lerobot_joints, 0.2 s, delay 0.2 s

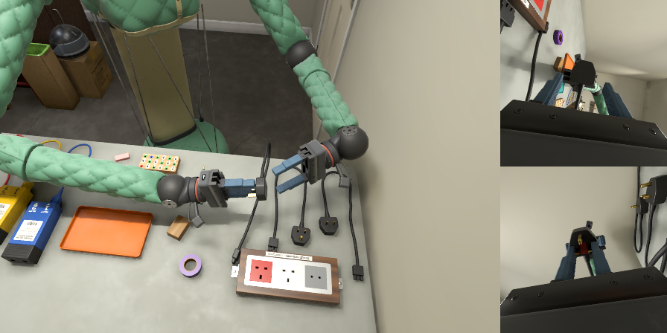R joints 47 46 -74 98 -126 -24 -86, 834 -95 159, 59 78 20, 13 16 -98, 28. L joints 41 18 -35 77 110 -72 11, 860 -28 173, -12 -98 -18, -13 -16 98, 70. Torso joints 759. Camera 1160 -330 802, -48 34 -81, 55 83 2
{"right_j1.pos": 47.3, "right_j2.pos": 46.5, "right_j3.pos": -74.2, "right_j4.pos": 98.0, "right_j5.pos": -125.6, "right_j6.pos": -24.1, "right_j7.pos": -85.8, "right_grip.pos": 25, "left_j1.pos": 40.6, "left_j2.pos": 18.4, "left_j3.pos": -35.1, "left_j4.pos": 77.5, "left_j5.pos": 110.1, "left_j6.pos": -71.8, "left_j7.pos": 11.1, "left_grip.pos": 64, "t1.pos": 758.9}

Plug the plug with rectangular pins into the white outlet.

{"right_j1.pos": 47.3, "right_j2.pos": 46.5, "right_j3.pos": -74.2, "right_j4.pos": 98.0, "right_j5.pos": -125.5, "right_j6.pos": -24.1, "right_j7.pos": -85.8, "right_grip.pos": 0, "left_j1.pos": 40.7, "left_j2.pos": 16.6, "left_j3.pos": -37.0, "left_j4.pos": 77.7, "left_j5.pos": 108.8, "left_j6.pos": -68.9, "left_j7.pos": 11.9, "left_grip.pos": 60, "t1.pos": 758.0}
